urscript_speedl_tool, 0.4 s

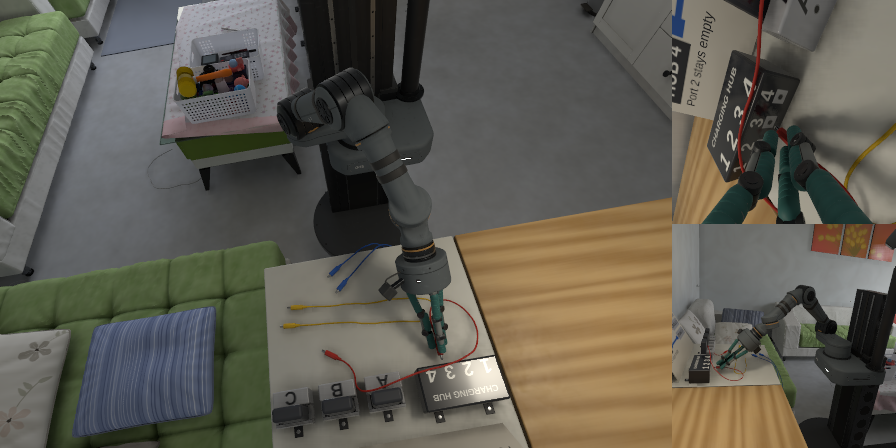R 145 783 154, 19 69 -70, -93 36 10, 14. Base. Camera 1582, -8 86 50, 100 9 0

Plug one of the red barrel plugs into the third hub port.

speedl(in_tool([0.016, -0.007, 0.015, 0.00, 0.00, 0.00]), a=5)
rq_move(254)
set_base([0.000, 0.000, 0.000])
